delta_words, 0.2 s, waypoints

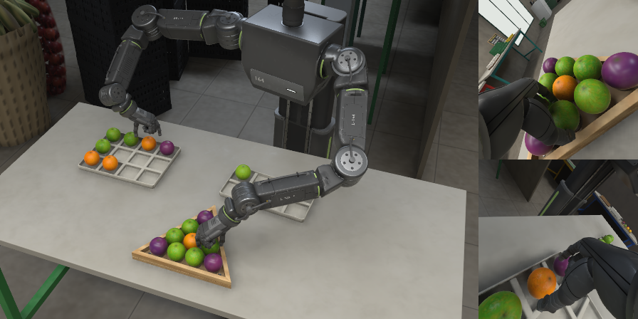R -307 1117 1484, 0 100 0, 100 -1 9, 48, tips 12 -2 105, 12 80 106, 5 36 62, -8 34 55, -18 32 50. L -68 1139 995, 1 100 0, 98 -1 18, 30, tips 13 -11 105, 12 -69 105, 5 -38 52, -8 -36 47, -18 -36 43. Base. Camera 1191, 1 64 77, 100 -1 0

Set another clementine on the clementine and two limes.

R down 32 near 1 close 10t500509500i500491500m500500500r500500499l500500500 L right 1 down 4 close 14t500498500i501502500m500500500r500501500l500500500 B500500500
